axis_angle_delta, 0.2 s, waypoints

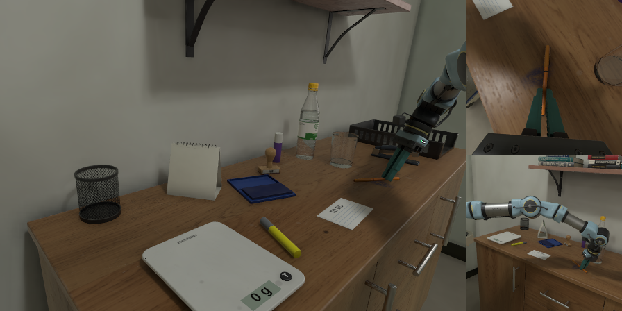R 337 -807 15, 33 24 -91, 59 -81 0, 7. Camera 439 144 324, 37 -88 -30, -91 -40 5

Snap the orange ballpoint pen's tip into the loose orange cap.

position: 0.9 0.7 0.0; gripper: 0.0
